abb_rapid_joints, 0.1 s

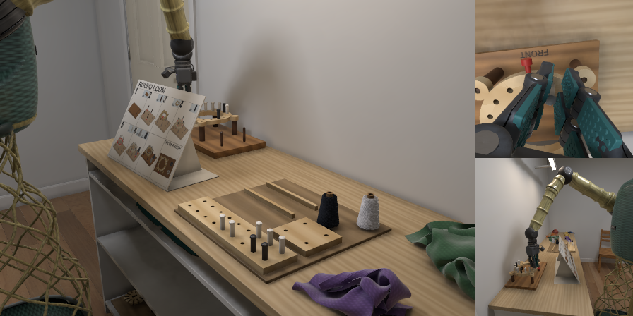R joints 123 -10 23 93 -27 -33 -112, 737 73 149, 0 0 -100, 41 91 0, 13. Torso joints 767. Base. Camera -97 -1460 521, 55 77 -33, 81 -58 -1
MoveAbsJ [122.9,-9.9,23.4,93.1,-26.5,-33.1,-112.1], vmax, fine, tool0;
g_MoveTo 13.0;
Set_torso [767.4];
Set_base [0.0,0.0,0.0];

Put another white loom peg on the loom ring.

g_MoveTo 28.0;
